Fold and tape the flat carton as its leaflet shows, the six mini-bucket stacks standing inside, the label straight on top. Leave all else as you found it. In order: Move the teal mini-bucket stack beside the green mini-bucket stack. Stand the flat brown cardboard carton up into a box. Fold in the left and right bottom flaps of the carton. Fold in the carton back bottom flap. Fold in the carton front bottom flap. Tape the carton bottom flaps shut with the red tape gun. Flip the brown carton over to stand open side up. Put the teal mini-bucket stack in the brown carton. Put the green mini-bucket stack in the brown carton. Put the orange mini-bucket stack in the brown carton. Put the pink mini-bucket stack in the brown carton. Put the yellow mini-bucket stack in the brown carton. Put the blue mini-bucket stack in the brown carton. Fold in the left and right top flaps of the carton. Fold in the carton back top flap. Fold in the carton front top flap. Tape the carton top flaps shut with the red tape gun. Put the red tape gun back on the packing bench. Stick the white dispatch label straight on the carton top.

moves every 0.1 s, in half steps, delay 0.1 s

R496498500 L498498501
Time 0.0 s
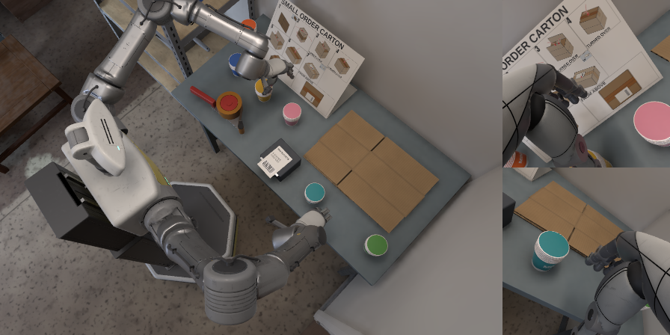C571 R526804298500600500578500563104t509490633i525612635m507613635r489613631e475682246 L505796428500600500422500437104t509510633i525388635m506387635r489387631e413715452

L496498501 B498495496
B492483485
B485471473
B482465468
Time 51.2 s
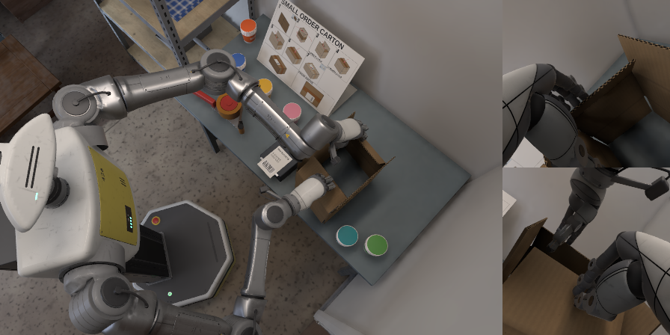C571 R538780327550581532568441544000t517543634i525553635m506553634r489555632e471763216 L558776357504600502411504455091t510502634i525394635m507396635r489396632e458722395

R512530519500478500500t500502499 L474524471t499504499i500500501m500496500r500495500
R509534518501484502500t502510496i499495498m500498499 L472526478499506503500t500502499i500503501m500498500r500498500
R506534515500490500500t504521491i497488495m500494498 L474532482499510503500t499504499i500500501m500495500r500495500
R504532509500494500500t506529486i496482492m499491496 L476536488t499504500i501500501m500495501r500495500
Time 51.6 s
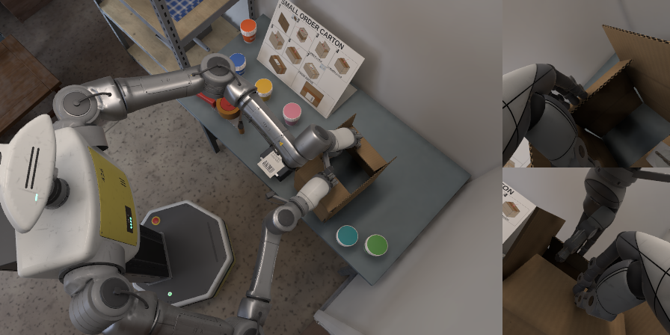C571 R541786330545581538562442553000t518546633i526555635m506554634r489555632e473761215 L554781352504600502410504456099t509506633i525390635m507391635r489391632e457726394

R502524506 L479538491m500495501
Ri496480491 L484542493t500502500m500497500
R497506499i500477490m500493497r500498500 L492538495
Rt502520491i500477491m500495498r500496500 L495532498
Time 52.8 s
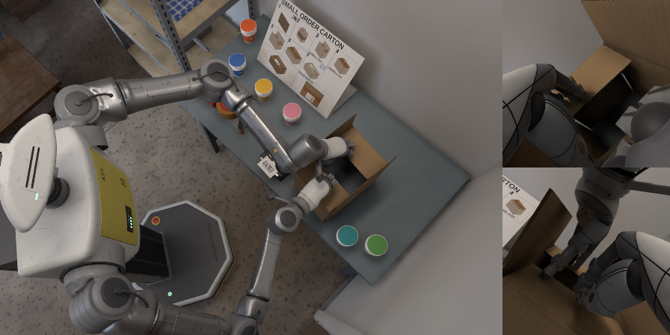C571 R541790331544581539561442554000t519551632i526557636m506549632r489555632e471763216 L550792349503600502409504458104t509510633i525388635m507385635r489386632e455732394

Rt499496500i498496498m500504502 Lm500506501
Rt499495501i498497499m500504502 Lt500502500i500499500
Rt499496501i499497499m500504502 Lt500496502i500502501m500504501
Lt500495502m500503500
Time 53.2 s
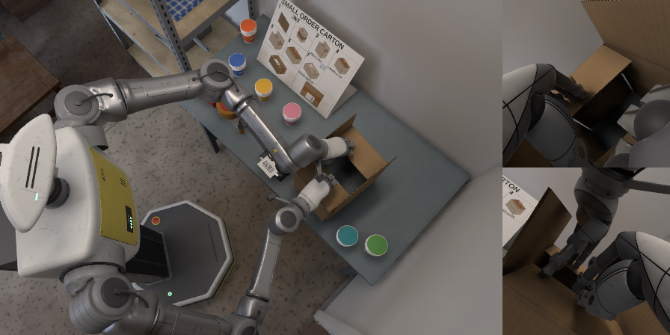C571 R541790331544581539561442554000t518548632i526557636m506550633r489555632e471763216 L550791349503600502409504458104t509511633i525387634m507387635r489386632e455732394

Ri499497499 L498498501500500500500t500496501m500502500
Rt499497500m500504502 Lt500497501
hold
hold
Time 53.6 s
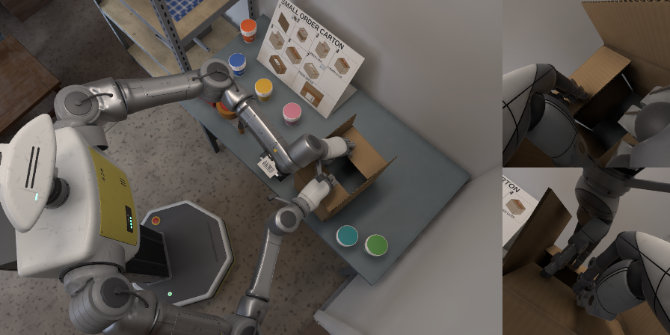C571 R541790331544581539561442554000t518547632i526557636m506551633r489555632e471763216 L550791349503600502409504458104t509508634i524390636m506388635r489386632e455732394

L498498501
hold
hold
hold
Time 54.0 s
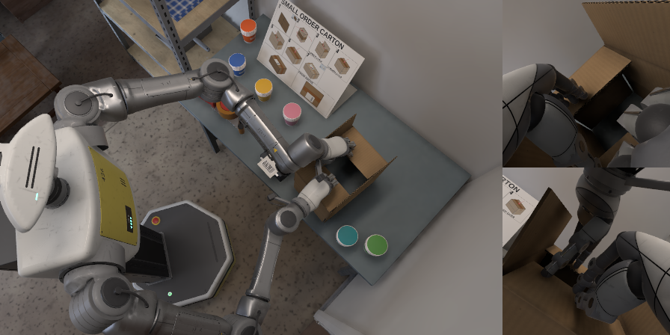C571 R541790331544581539561442554000t518545632i526556636m506554635r489555632e471763216 L550791349503600502409504458103t509508634i524390636m506388635r489386632e455731394

R504492483 L498506501500498500500
R507486463t500501501i499498500 L497512499t500499500
R489486444498496501500 L497512499498496501500t499503499i500496498m500498499r500498498
R466488434496492501500i499497499 L497510499498494501500t500502499i500497499m500499500r500499499
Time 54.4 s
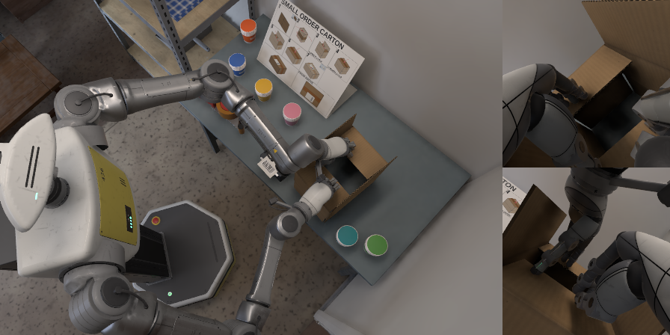C571 R542788326544581539560442554000t518545632i525556636m506554635r489556632e471762213 L550792349503600502410504457104t509508634i524390636m507387635r489386632e455732394

R450490431495490504500t500501500m500499500 L497506499500494500500t499506497i500494497m499496498r500496498
R444492434493488505500e491456420 L497506499501494502500t500503499i501500500m499500501r500501501
R462488435491484505500e504434426 L497506499499494503500t499505497i500498498m499496499r500498499
R489486438488480507500e520412435 L498506501498494501500t499505498i500498499m499496499r500498499
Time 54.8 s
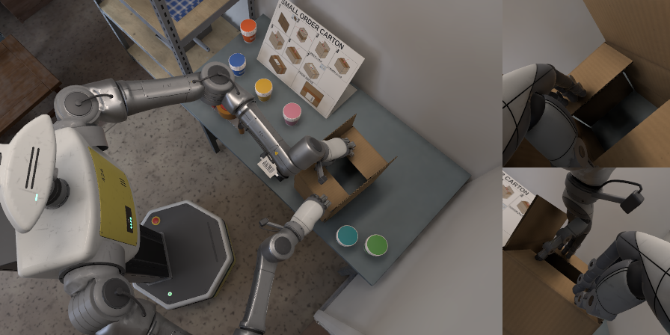C571 R532786311539584538557445561000t518545633i525555636m506554635r489556632e468755196 L550792349502600502411503454104t508513632i525386634m507385634r489384631e456733392

R520480441487476509500e538386449 L498506501500494500500t499509494i500493496m499492496r500494496
R542474441485474510500 L498506501500494500500t499505497i500497499m499495498r500497498
R554470441483472511500 L500508500t499507495i500495497m500493496r500495497
R558468445483472511500 L498508501500496500500t500504497m500495497r500497498
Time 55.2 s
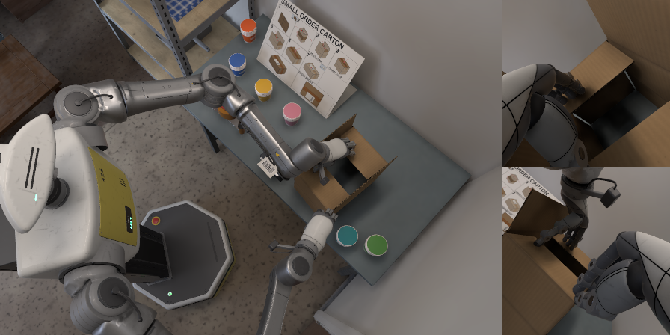C571 R537783298528589535548455576000t518545633i525555636m506554635r489556632e474733184 L550793348502600501413503451104t508520627i525381631m506379631r489380628e456733391

R563468463485474510500 L496508501498494501500t499507496i500494496m500491494r500494496
R570472486487478509500 L498508501498494501500t499506496i500497498m500495496r500498498
R577476515488482509500 L499508503500494500500t499511496i500495497m500494495r500495496
R579478538488482507500 L498508501500494500500t499510496i500498499m500498499r500499499
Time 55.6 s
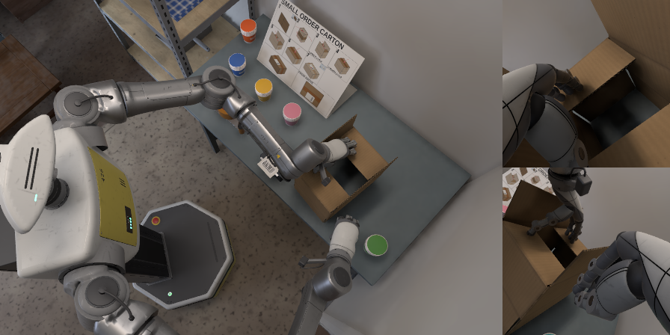C571 R551778291515594530536466587000t518545633i525555636m506554635r489556632e486706189 L550793348501600500415501448104t508519627i525376628m506371625r488375624e456733390

R579480549487484505500 L498510501500494500500t498515494i500494496m500499499r500496497
R578480551489484504500 L497510499500494500500i500496497m500503502r500498499
R576482552489484504500 L497510499499494503500t499514492i500493494m500499499r500495496
R566482554489486504500 L497510499499494503500t500508489i500492493m500496496r500493494
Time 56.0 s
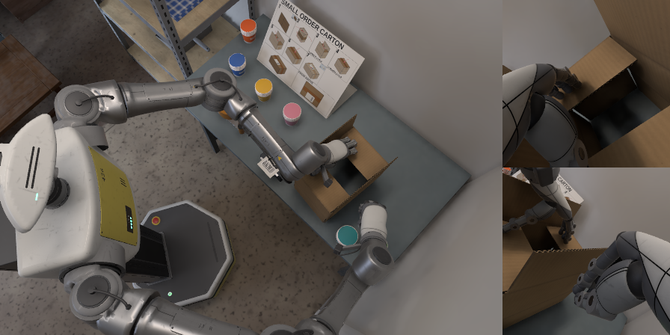C571 R568774301507597524525475593000t518545633i525555636m506554635r489556632e498693214 L551794348501600500417501445104t506533622i525371624m506369623r488372622e457734388

R530484551493492503500 L496508500499496503500t500509488i500491492m500493493r500492493
R494490541 L496508501499498503500m500491491r500492493
R477492530499500498500 L496506501t500505492i500497497m500491492
R473490530 L496506500
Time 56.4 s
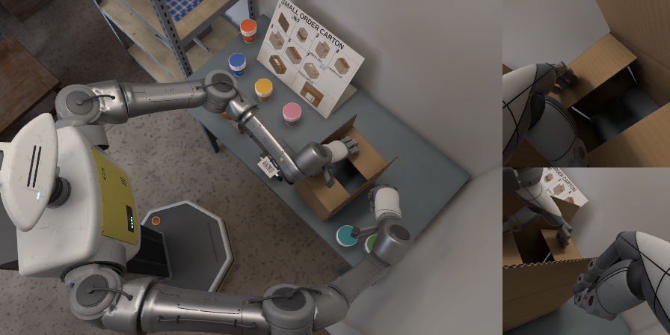C571 R573772311504598520520479596000t518545633i525555636m506554635r489556632e502693232 L551796348499600500418499443104t506538615i525362616m506361615r488362614e457734386

R466492539 L496510500t500504493
R457498551 L496514501t500502497i500501501
R458512553508498499500 L496518501t499497502i500503502m500501501
R462524547518492497500 L496520501t499494504i500505503m500502501
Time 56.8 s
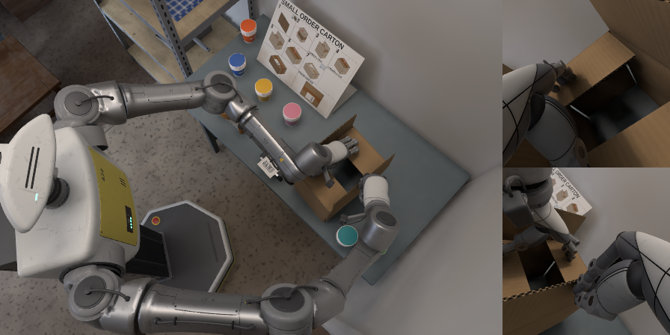C571 R566771320505598521520478596000t518544633i525554635m506553635r489556632e502690233 L551796348499600499418499443104t506538616i525360615m506357612r488361612e457735386

R470532533526486496500 Lt499494504
R480532521528482496500 L499514498t499493505m500502501
R486532514531478497500 L499512498t499493505i500505503
R489532511532476499500 Lt499492505
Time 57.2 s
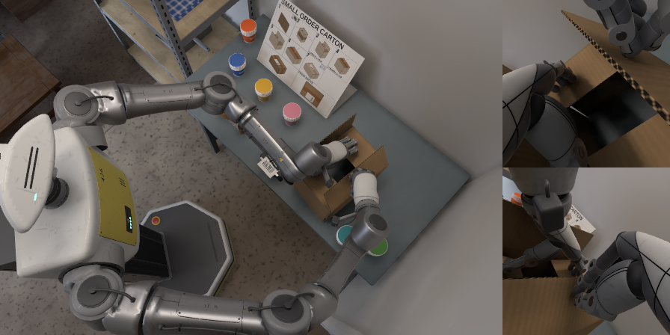C571 R561775326504592539509461592000t517543634i525553635m506553635r489556632e501703230 L550797348499600499418499443104t506538616i524361615m506359612r488361612e457735386

R490534508530476499500 Lt499492505
R485534506528476500500 Lt499493505
R469536491524478501500i500499500 Lt499494504
R450538476520482501500 Lt499495503i501504503
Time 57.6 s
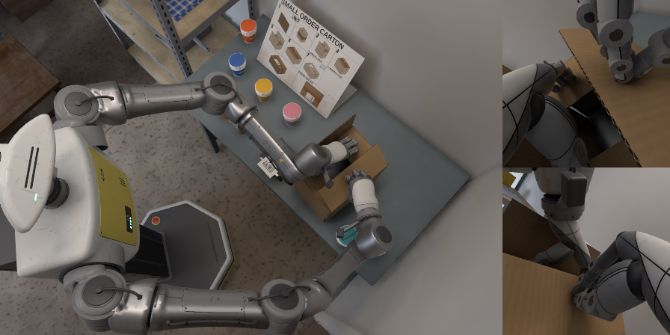C571 R559781328496582558494442581000t518544633i525555636m506553635r489556632e499720236 L551798348499600500418499443104t506536617i524362615m506359613r488361612e457736386

R438536468513488501500i500498499 Lt499496503
R436534467507494502500t502511496i498491496m500497498 Lt499496503i501503502
R449532473t504522490i496484493m500493496 Lt499497503
R465530481t506526487i495480491m500491495 Lt499497502i501502502
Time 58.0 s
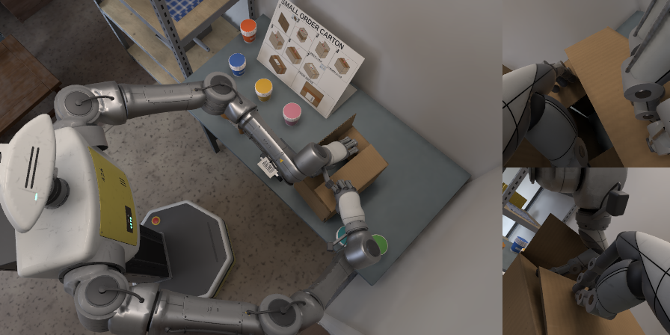C571 R548787322491576564489436576000t519549632i526557636m506553635r489556632e496726228 L551798348499600500418499443104t506536617i524362615m506359613r488361612e457736386

R481522490 Lt499497502
R490510497t502520491i494478491r500496500 Lt499496503i501503502m500500501
Rt501515494i497480492m499494498 Lt499496503
Rt500510496i498482493m499496498 Lt499497502
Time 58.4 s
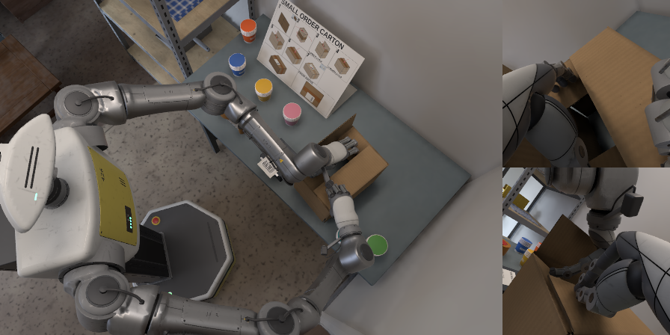C571 R545789320491576564489435575000t519551632i524559637m507552634r489554632e495727223 L551798348499600500418499443104t506536617i524362616m506360613r488361612e457736386

Rt500504499i500488496m500501500r500502499 Lt499497502i500502501
Rt500505498i501490496 Lt499497502
R497508499t500509496i498488495m500499499r500503500 Lt499498502
R496512500t500510496i497487495
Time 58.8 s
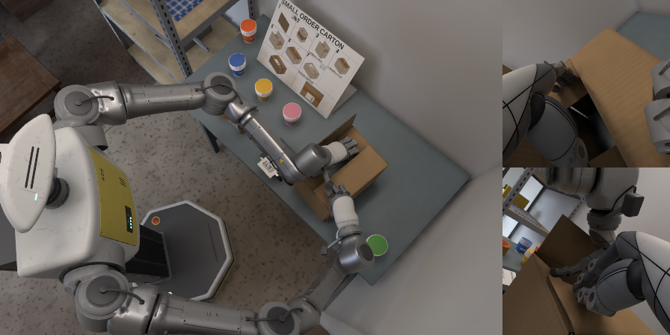C571 R545790320491576564489435575000t519551632i526558637m506553634r489554631e495727223 L551798347499600500418499443104t506536617i524362616m506359614r488361612e457736385

R496512500t500509496i497484494m500495498r500497500
R496512500t499503499i497486496m500497500 Lt499497502
Rt499498501i497489497m500498500 Lt499496503i500502502
R496514500 Lt499495503
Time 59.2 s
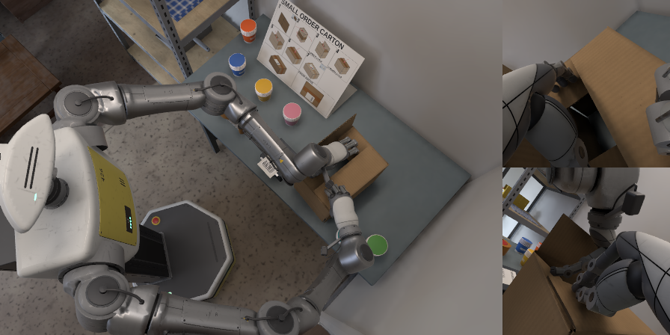C571 R545790320491576564489435575000t519551632i527558637m506552635r489552631e495728224 L551798347499600500418499443104t506536617i524362616m506359614r488361612e457736385

Lt499496503
Rt499499500 Lt499497502
Rt499499500 Lt499498501
R496516500t499499500 L499492503t499498501i500501501
R496518500t499499501 L499470503t500500499
Rt499499501 L499436503t500497502i500503503m500503504r500504504e511466513
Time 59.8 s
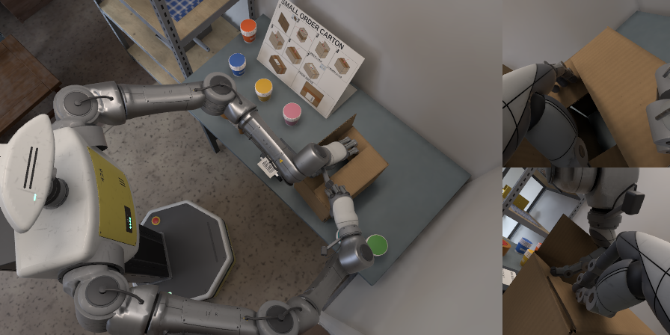C571 R545790320491576564489435575000t519551632i527558637m506552634r489552631e495728224 L550797347499600500418499443104t506535618i524363617m506359614r488361612e457735386

Rt499499501 L498406501t500496506i500507506m500507507r500507507e515450518
L498400501500502500500t501490508i501510508m500510509r500510509e512450519
L497408503500504500500t501488507i501511509m500511509r500511509e509456518
L494430507497514497500t502488505i500511508m500511509r500512508e499468530
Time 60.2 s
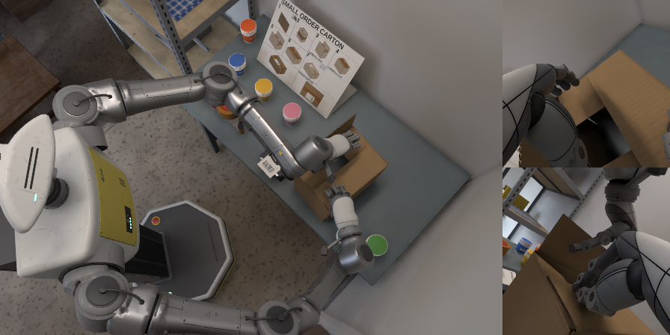C571 R545790320491576565489435575000t519552632i527558637m506553635r489552631e495728224 L550780347500600500418500443104t506530624i525369622m506365620r488367618e459727390

L490456506495526491500i500511507m500511508r500512508
L485474510494532490500i500512507m500512508r500511507
L483482511495534487500i500507504m500512507r500510505
L482486509495534487500t500498501i500505503m500506503r500505502
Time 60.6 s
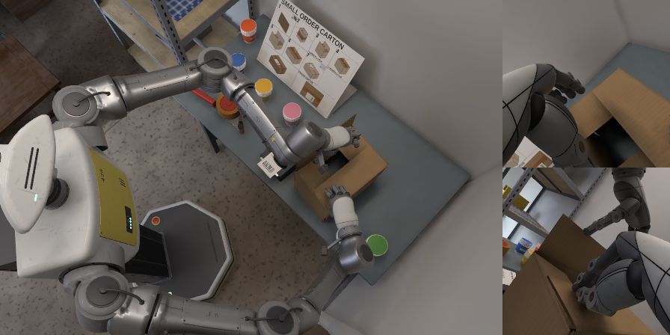C571 R545790320491576565489435575000t519552632i527558637m506553635r489552631e495728224 L548769348505600497410503457104t508517630i525382632m506379631r488381629e456723400

L484488508493534488500t501495503i500504501m500505502r500504501
L484488508493534488500m500503501
L484486508493536488500t501494503
L482486509493536488500i500501501m501500500e466492545
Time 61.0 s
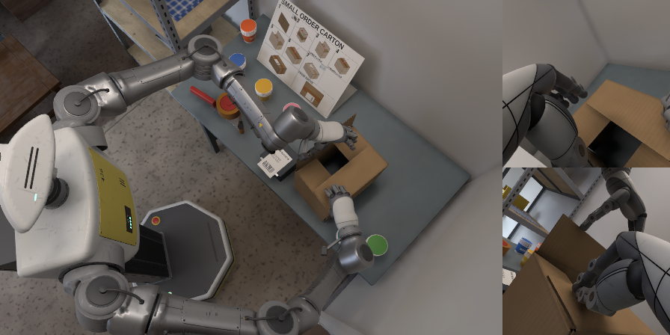C571 R545790320491576565489435575000t519552632i527558637m506553635r489552631e495728224 L545766349514599491403512481104t508514632i525389635m506387635r488388631e448724411

L483486511493534488500t500485503i499508502m500504500
L485486510493534488500t500498501i500500501m500501500
L485486510493534488500
L485486510493534488500m500498500
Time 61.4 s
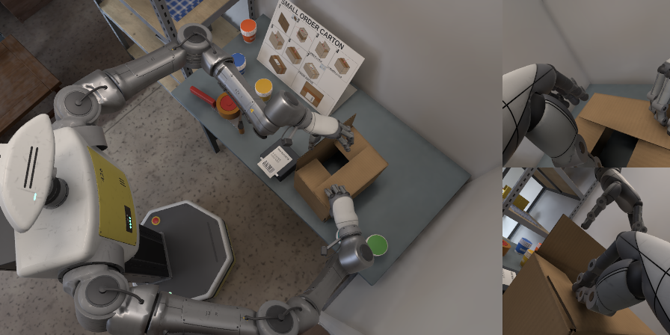C571 R545790320491576564489435575000t519552632i527558637m506553635r489552631e495728224 L542763351519597483402521506094t510503635i524394636m506390636r488388631e440722420

L484488508493536488500
L487496509494532490500i500499500
L488508509495528491500
L493526505495520493500
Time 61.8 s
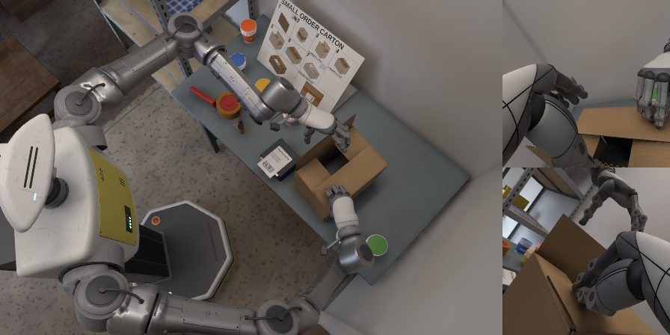C571 R545790320491576564489435575000t519552632i527558637m506553635r489552631e495728224 L539760352523594474409530529103t509508633i525389635m506389636r488388631e434719427

R497518499 L499540503t500499500r500501500
L503532492t500497501r500502500
L512510482t500492502i500503501m500502500r500505500
L520502469t500498500i500501500r500502500
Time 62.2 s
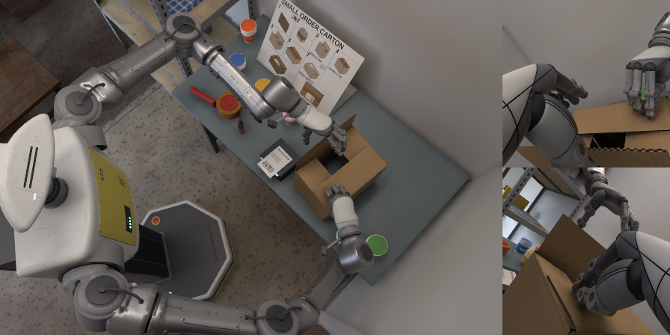C571 R545790320490576564489435575000t519552632i527558637m506553635r489552631e495728224 L538767352523593470413533537103t509508634i525389635m506389636r488389631e433721427

L528506457t501497500i500504500m500505500r500504500
L530518456t500502499i500506500m500507500r500505500
L527532458t500502500i500506499m500505500r500506500
L521546464501500502500m500506500r500505500
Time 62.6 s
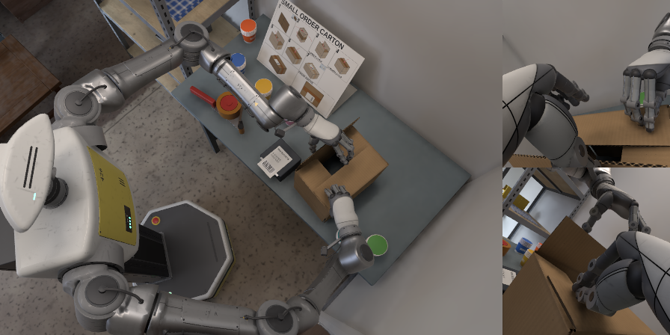C571 R545790320491576564489435575000t519551632i527558637m506553634r489552631e495728224 L544768344523593471413533537097t509508633i525396637m506393635r488394631e439724421

L516556470503500503500i500504499m500505500r500505500e524526461
L512554476512498508500t501495502m500508500r500505500e530508461
L509550479520498514500i500503500m500505500r500505500
L511548483526498518500i500503500m500505500r500505500
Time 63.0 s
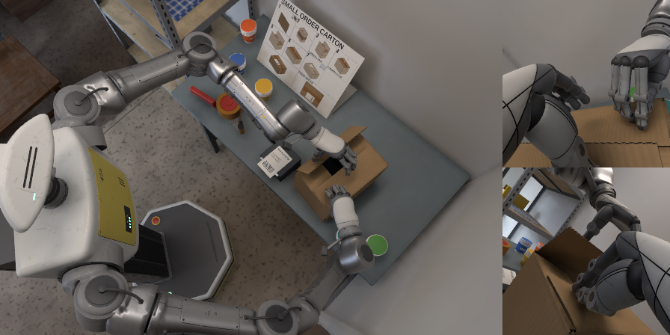C571 R545790320491576564489435575000t519551632i527558637m506553635r489552631e495728224 L547778339518595475412527538100t508517630i525401636m506401635r489401631e445726413

L509552484527500520500i500503500m500503500
L506550489523500515500t501491503i500499500m501500500
L503546497514498508500t501482506i500503500m500502500r500499500
L499534503507498502500t501473506i500509500m500505499r500498500
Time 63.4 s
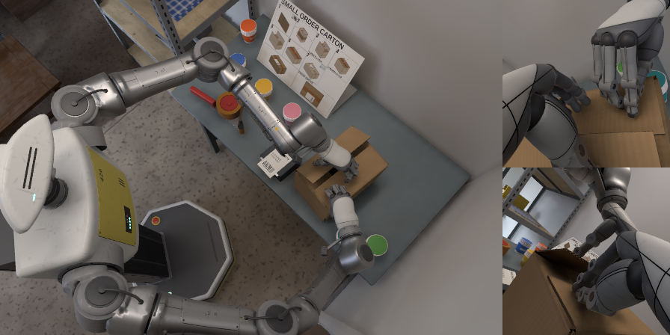C571 R545790320491576564489435575000t519551632i527558637m506553635r489552631e495729225 L549786336503600494409506542096t508517631i525404636m506405636r489406631e455719403

Rt499498500 Lt501462506i499516500m500509499
Rt499498500 L499512503t501458504i499517499m500508499
Lt502462499i499513498
Rt499499501 Lt501469497i500505499m500501500
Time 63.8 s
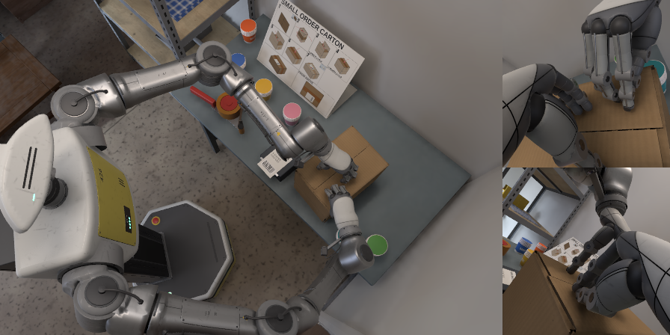C571 R545790320491576564489435575000t519551631i527558637m506552634r489552631e495729224 L548789336501600498409502541067t510499636i524418636m507413635r489404631e456720401

Lt499506497i501481500m500490501
L503516501t499509497i501480501
Lt498514497
Rt499499501 Lt498511498
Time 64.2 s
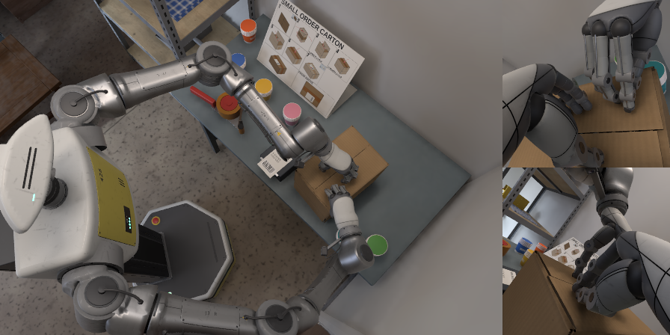C571 R545790320490576565488435575000t519551632i527558637m506553634r489552631e495729225 L549789336501600498409502542064t512488634i525409635m507407635r489404631e456720400

Rt499498501 Lt498510499
hold
L495514504t499509500
L495516504
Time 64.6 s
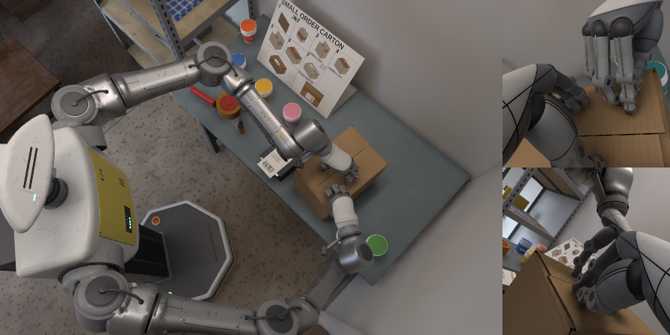C571 R545790321490576565488435575000t519552632i527558637m506553635r489552631e495729224 L549789336502600498409503542071t512492633i525404635m507404635r489404631e456720401

Lt499509500
hold
hold
R505490492t499497501i497490497m500498500r500501500
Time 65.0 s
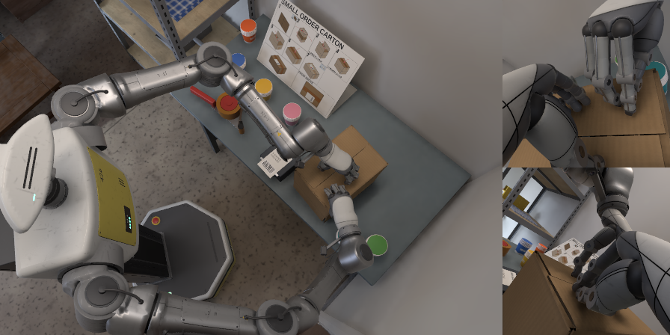C571 R544790321490576565488435575000t519552632i527558637m506553635r489552631e495729225 L549789336502600498409503542072t512492633i525404635m507404635r489404631e456720400

R507480480496502500500t499495502i498494498m500501500r500503500 Lt499508500
R483476466494510500500t498491502i498501499m500507501r500509501 Lt499506500
R449478451487518501500t498488501i499504498m500511500r500511501 Lt499504500
R423484446483524500500t497485501i500510500m500514501r500514501 L491514504t500502500m500497501
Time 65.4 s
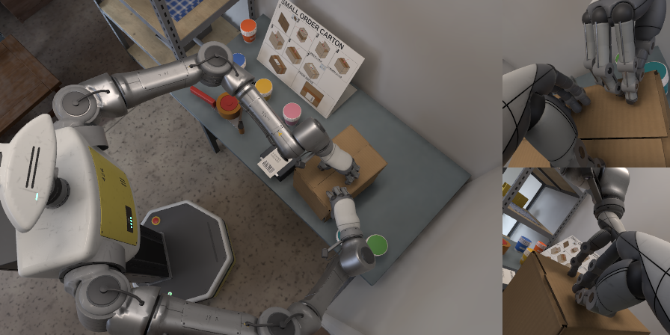C571 R544787317492578563491437577000t518548633i526557637m506553635r489555631e495724217 L550789336502600498409503542074t511496633i525404635m506407635r489404631e456720401

R412498448482526498500t498487500i500515500m500513500r500508499 Lt500501500m500497501
R410518466483526500500t498488500i500515500m500513500r500509499 Lt500501500m500497501
R414536484485526501500t498488500i499513499m500512500r500510500 Lt500501500
R421556500486526503500t498488500i500511500m500512500r500511500 L495516504t500501500m501497501
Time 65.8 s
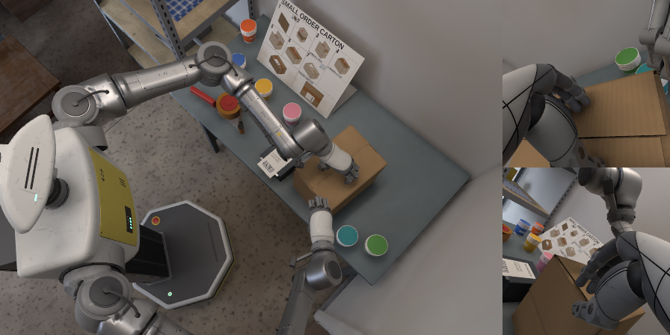C571 R528788306504585552506448585024t515531634i525571636m506570635r489568631e485721192 L549789336503600498409503542073t511494633i525404635m506405635r489404631e456720401

R426566509488524502500t498488500i500511500m500512500r500512500 L495518504t500501500
R442558512490520502500t498490500i500510500m500510500r500513500 Lt500500501
R459544510492514501500t499494500i500506500
R477524507496508500500i500503500 L495516504t500499500
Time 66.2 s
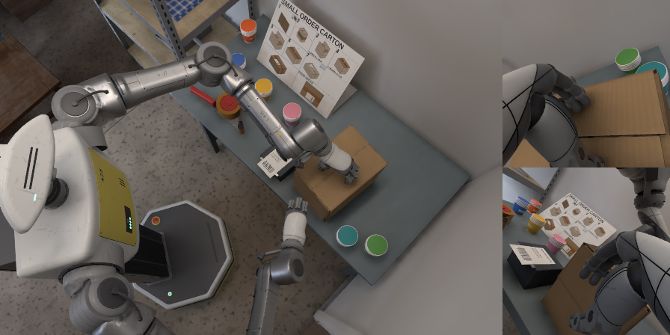C571 R513800306510590543523456587052t513517634i525585635m506585635r489583631e472739186 L549789336503600498409504542073t512493633i525404635m507404635r489404631e456720401

hold
hold
hold
Lt500501501m500499500
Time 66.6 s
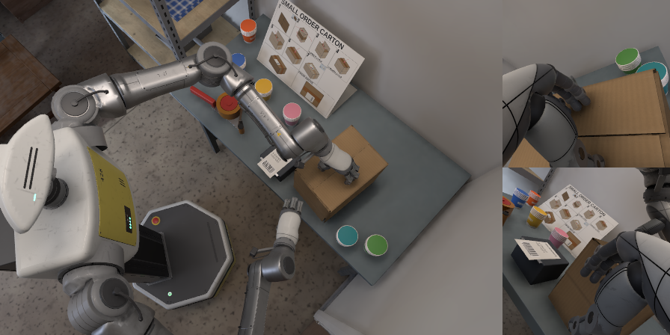C571 R510803307512591541526458587057t513514634i525587635m506587635r489588631e469744186 L549789336503600498409503541072t512492633i525404635m507403635r489404631e456720401

hold
R500500504 Lm499500500
hold
hold
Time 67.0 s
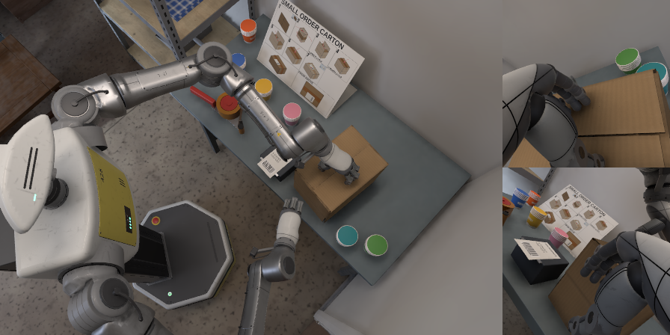C571 R510803307512591541526457587057t513514634i525588635m506587635r489588631e469744186 L549789336503600498409503541072t512492633i525404635m507403635r489404631e456720401

R501500502 Lm500501501
Lt500502501
hold
R498498501
L493518505t500502500
R499500498 L494518502t500503500 B500502500
